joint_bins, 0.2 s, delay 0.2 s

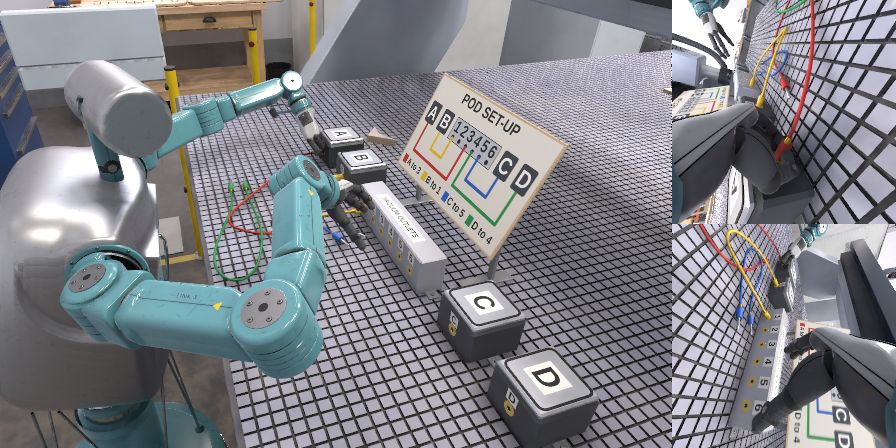R joints 121 46 -85 121 66 -62 8, 569 -116 137, 58 -19 -79, 42 90 10, 96, tips 15 -12 123, 21 106 124, 4 106 125. L joints 101 51 -70 41 118 -87 -111, 648 432 25, 42 -3 -91, 6 100 0, 2, tips 19 -35 105, 18 -59 108, 7 -46 62. Torso joints 178. Base. Camera 259 -858 677, 27 79 -56, 95 -31 1

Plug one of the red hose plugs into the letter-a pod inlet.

127 129 128 128 132 127 127 255 128 128 128 128 128 128 128 128 128 128 128 128 128 128 128 128 0 128 128 128 128 128 128 128 128 128 128 128 128 128
